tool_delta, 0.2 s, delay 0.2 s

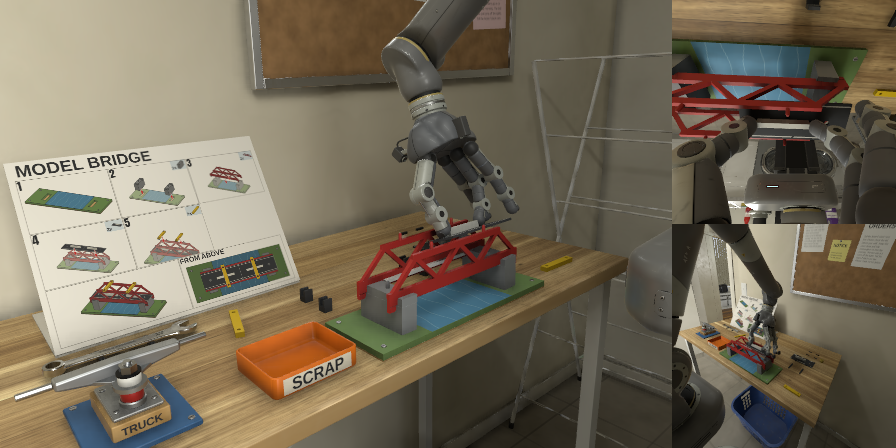R 194 232 850, 24 93 -29, 79 -1 61, 65, tips 0 -46 176, 30 95 177, 0 42 178, -30 95 176. Camera 370, -1 27 96, 100 4 0

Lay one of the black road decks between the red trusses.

R501500515500520500485t500508499i500500500m500489499r500500500
